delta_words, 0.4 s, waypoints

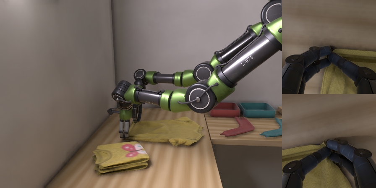R -43 446 1300, -8 100 3, 31 0 95, 0, tips 0 -6 143, 12 5 146, -12 6 144. L -84 447 1082, -7 100 1, 18 0 98, 0, tips 0 8 143, 12 -5 145, -12 -3 144. Base. Camera 467, -1 23 97, 100 3 0

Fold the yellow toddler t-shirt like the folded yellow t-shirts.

R right 2 down 1 away 7 open 38t500479503i500520500m500524503 L left 1 down 2 near 7 tipaway 0 open 40t500525502i500480501m500477502 B500500500
